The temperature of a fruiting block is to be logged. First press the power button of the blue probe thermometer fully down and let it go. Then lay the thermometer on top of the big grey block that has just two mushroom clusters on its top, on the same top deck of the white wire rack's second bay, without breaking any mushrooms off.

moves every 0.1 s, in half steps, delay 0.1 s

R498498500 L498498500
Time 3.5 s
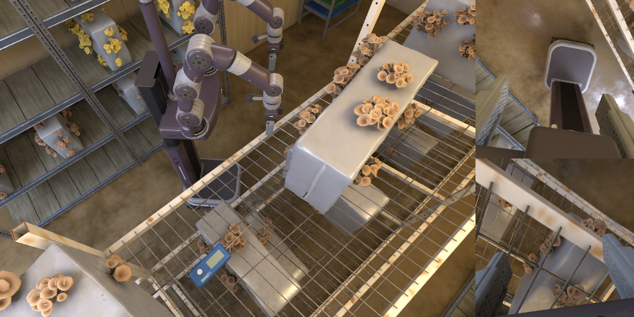C561 R527737423501600501509499600094e467647429 L535739517499600500491500400094e476647523

R498492500 L498494500
R498480500e500482500 L496480501e500482500
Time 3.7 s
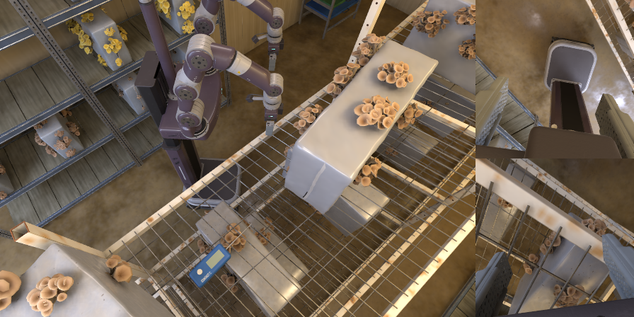C561 R527737423500600501509499600094e467647429 L535739517499600500491500400094e476647523

R496464501e500464500 L496462501e498464500
R496450501e498454500 L496448501e498454500
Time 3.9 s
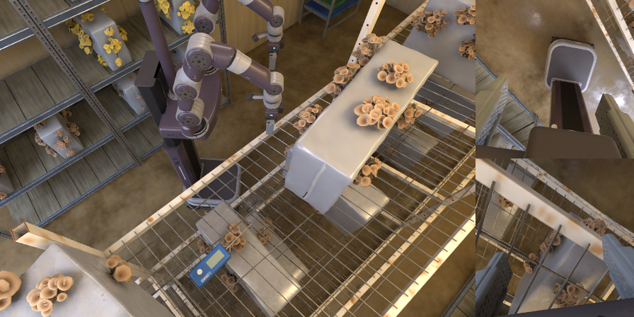C561 R528735423500600501509499600094e467646429 L535736517499600500491500400094e476646523

R496446501e496456501 L496446501e496456501
R498450500e498458500 L498450500e498458500
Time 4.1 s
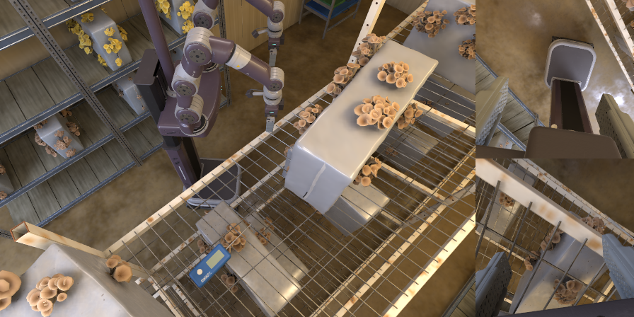C561 R527729423501600501509499600094e466641429 L535731517499600500491500400094e475641523

R498456500e500458500 L500458500e502460500
R498460500e502458500 L498462500e502460500
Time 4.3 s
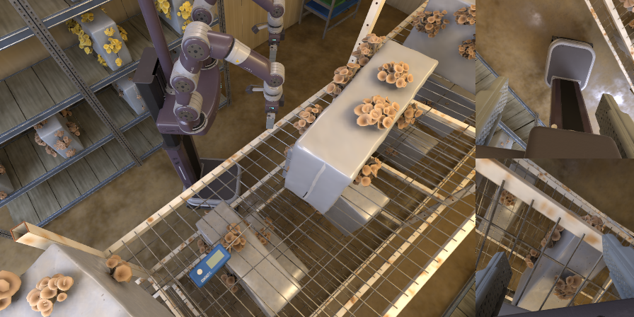C561 R527724423501600501509499600094e466637429 L535726517499600500491500400094e475636523

R498466500e504460499 L498466500e504458499
R498478500e506468499 L496478501e506466499
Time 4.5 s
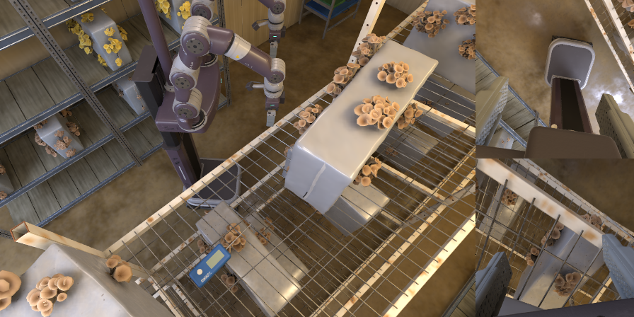C561 R527720423501600501509499600094e466632429 L535722517499600500491500400094e475632523

hold
R496498501
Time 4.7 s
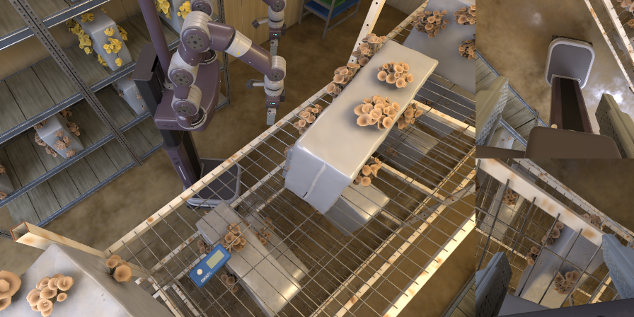C561 R527718423500600501509499600094e467629429 L535720517499600500491500400094e476628523

hold
hold
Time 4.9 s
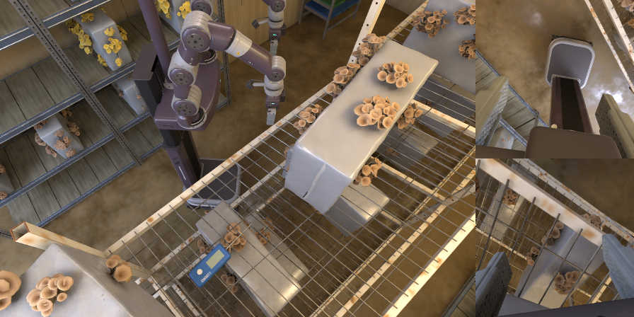C561 R527719423500600501509499600094e467628429 L535721517499600500491500400094e476628523

R495500497500500500460
R488512475498494498460
